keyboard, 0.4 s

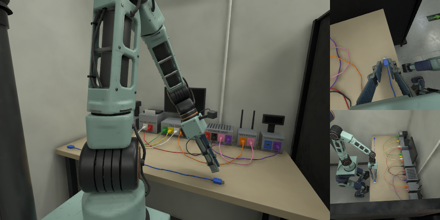R 177 295 527, 46 87 -19, -38 0 -93, 23. Base. Camera 363, 0 19 98, 100 -2 0

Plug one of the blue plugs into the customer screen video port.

> d2 f11 s1 z8
